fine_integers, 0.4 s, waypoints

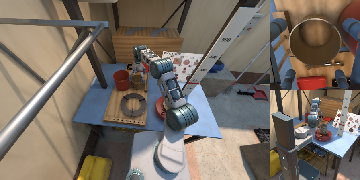R 666 226 161, -1 0 -100, 78 63 -1, 139, tips 0 -79 158, 79 0 157, 0 79 157, -78 0 158. Base. Head 7 53. Camera 14 172 794, 60 7 -79, 12 -99 0
66633,22631,16076,-13498,-28310,60,13857,0,-7877,15759,7861,0,15736,0,7880,15735,-7825,0,15787,0,0,0,1212,9187

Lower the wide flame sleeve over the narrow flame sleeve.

66670,22542,12392,-13500,-28324,0,13885,0,-7899,15754,7856,0,15801,0,7850,15781,-7863,0,15779,1,0,0,1214,9187
